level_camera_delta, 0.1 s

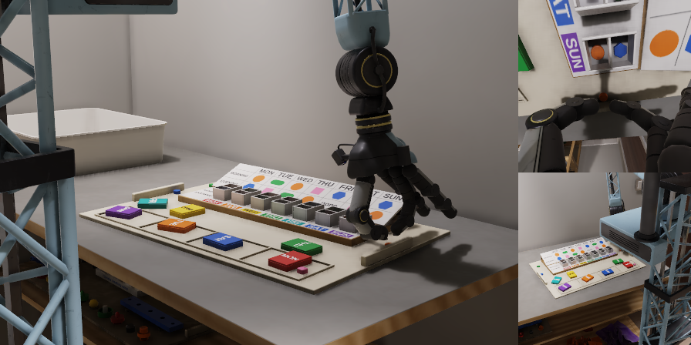R 222 368 1174, 16 98 -9, 79 -7 61, 15, tips 0 -20 158, 30 125 157, 0 18 160, -30 125 157. Camera 1199, 0 22 98, 100 0 0

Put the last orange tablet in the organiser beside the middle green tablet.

R499512501500500500499t500500500i500500500m500500500r500501500
